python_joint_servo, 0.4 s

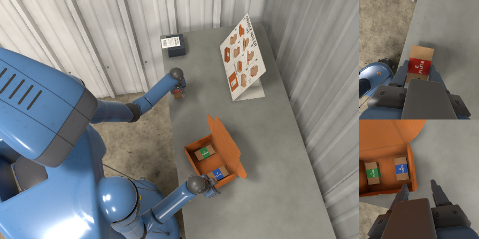R joints -3 -10 124 -1 -90 3, 446 -199 917, 40 0 -91, 0 -100 0, 60. L joints 17 27 66 -11 -86 60, 584 417 840, 5 21 -98, 97 -22 0, 54. Torso joints 725. Base. Camera 182 -539 2404, 18 44 -88, 87 -49 -6
right.servo_j([-0.060, -0.182, 2.173, -0.026, -1.574, 0.051])
right.gripper.move(0.060)
left.servo_j([0.305, 0.468, 1.146, -0.184, -1.500, 1.043])
left.gripper.move(0.054)
torso.move(0.725)
base.move(0.000, 0.000, 0.000)

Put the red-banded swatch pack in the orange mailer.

right.servo_j([-0.061, -0.182, 2.173, -0.026, -1.574, 0.052])
left.servo_j([0.166, 0.312, 1.485, -0.166, -1.667, 0.901])
left.gripper.move(0.051)
